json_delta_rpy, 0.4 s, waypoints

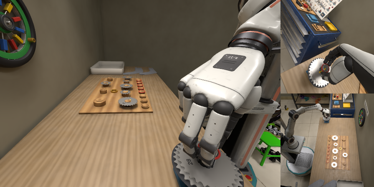R 469 611 124, 0 0 -100, 83 56 0, 35, tips 21 37 176, 34 93 178, 9 93 178, -15 61 80, -31 59 73. Base. Camera 611 808 319, 1 -92 -39, -100 -3 3

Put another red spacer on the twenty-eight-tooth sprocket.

{"arm": {"position": {"x": 0.5, "y": -0.8, "z": -7.1}, "grip": 0.15, "thumb": {"thumb_x": 1.0, "thumb_y": 6.0, "thumb_z": -1.0}, "index": {"index_x": -1.0, "index_y": -4.0, "index_z": -1.0}, "middle": {"middle_x": -0.1, "middle_y": -2.2, "middle_z": -0.8}, "ring": {"ring_x": 0.6, "ring_y": -0.3, "ring_z": 0.3}, "little": {"little_x": 0.7, "little_y": -0.4, "little_z": 0.5}}}
